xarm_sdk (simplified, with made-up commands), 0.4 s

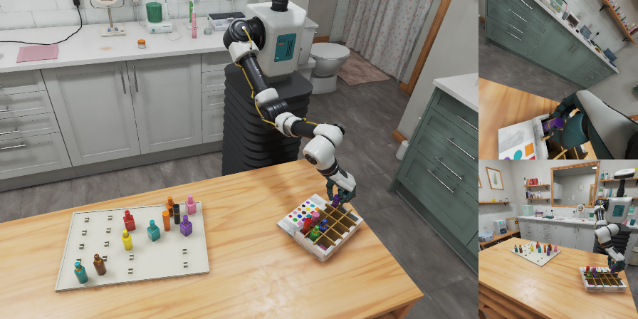R 626 -94 86, 3 -2 -100, 46 89 -1, 18, tips 15 30 125, 22 63 125, 4 63 125, -10 40 66, -22 39 59. Base. Camera 1196 -789 923, -67 37 -64, 44 90 6
arm.set_servo_cartesian([626.3, -93.7, 85.6, -179.7, 2.4, 152.7])
arm.set_gripper_position(161)
arm.move_thumb(15.0, 29.9, 124.5)
arm.move_index(21.6, 63.4, 125.4)
arm.move_middle(3.5, 62.9, 125.0)
arm.move_ring(-9.6, 40.3, 66.0)
arm.move_little(-21.5, 39.4, 59.2)
base.move(0.0, 0.0, 0.0)

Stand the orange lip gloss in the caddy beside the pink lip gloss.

arm.set_servo_cartesian([620.6, -113.4, 120.7, -179.7, 2.2, 147.9])
arm.set_gripper_position(246)
arm.move_thumb(15.0, 25.9, 124.0)
arm.move_index(23.0, 68.0, 125.3)
arm.move_middle(4.2, 67.8, 124.5)
arm.move_ring(-9.7, 40.4, 65.4)
arm.move_little(-21.4, 39.4, 59.2)
base.move(-0.1, 0.2, 0.0)
